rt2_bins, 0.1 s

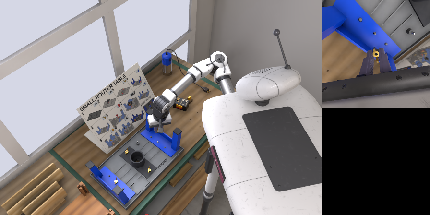R 417 358 107, 6 11 -99, -9 99 11, 14. Base. Camera -457 456 1392, 62 -9 -78, -19 -98 -4

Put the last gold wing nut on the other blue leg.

0 123 130 120 122 131 129 255 128 128 128
